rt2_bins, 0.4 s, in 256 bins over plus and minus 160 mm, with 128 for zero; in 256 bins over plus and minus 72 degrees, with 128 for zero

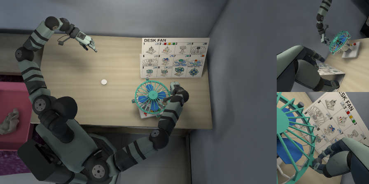R 664 -140 182, 0 0 -100, 64 77 0, 4, tips 14 28 104, 13 53 105, 6 37 56, -8 36 49. L 459 330 313, 15 -36 -92, -33 86 -39, 35, tips 13 -7 105, 13 -72 105, 5 -37 63, -8 -34 55. Base. Camera 80 -349 1580, 29 23 -93, 72 -70 5

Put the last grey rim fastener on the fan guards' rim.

0 128 127 126 128 128 128 255 128 128 128 128 128 128 128 128 128 128 128 128 128 128 128 128 128 128 143 128 128 128 128 128 128 128 128 128 128 128 128 128 128 128
